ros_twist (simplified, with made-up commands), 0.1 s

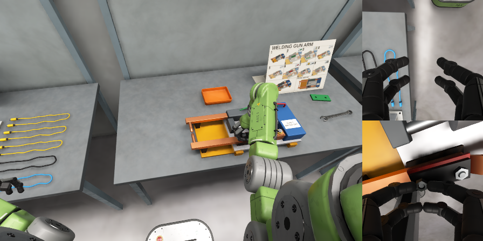R 451 -361 108, -17 5 -98, -27 -96 0, 14, tips 18 -16 130, 18 14 131, -18 8 128, -18 -8 129. L 303 534 183, 0 0 -100, -100 0 0, 45, tips 18 31 147, 18 -30 147, -18 -30 147, -18 30 147. Base. Head -9 54. Camera 104 -10 804, 57 -9 -81, -15 -99 0

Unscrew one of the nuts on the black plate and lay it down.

right_twist: {linear: {x: 0.010, y: 0.025, z: 0.000}, angular: {x: 0.00, y: 0.01, z: -1.49}}
right_gripper: {position: 0.019}
right_thumb: {thumb_x: 0.000, thumb_y: -0.012, thumb_z: 0.001}
right_index: {index_x: 0.000, index_y: 0.013, index_z: 0.001}
right_middle: {middle_x: 0.000, middle_y: 0.014, middle_z: 0.000}
right_ring: {ring_x: 0.000, ring_y: 0.000, ring_z: 0.000}
left_twist: {linear: {x: 0.000, y: 0.000, z: 0.000}, angular: {x: 0.00, y: 0.00, z: 0.00}}
left_gripper: {position: 0.045}
left_thumb: {thumb_x: 0.000, thumb_y: 0.000, thumb_z: 0.000}
left_index: {index_x: 0.000, index_y: 0.000, index_z: 0.000}
left_middle: {middle_x: 0.000, middle_y: 0.000, middle_z: 0.000}
left_ring: {ring_x: 0.000, ring_y: 0.000, ring_z: 0.000}
cmd_vel: {linear: {x: 0.000, y: 0.000}, angular: {z: 0.00}}
head: {pan: 0.00, tilt: 0.00}
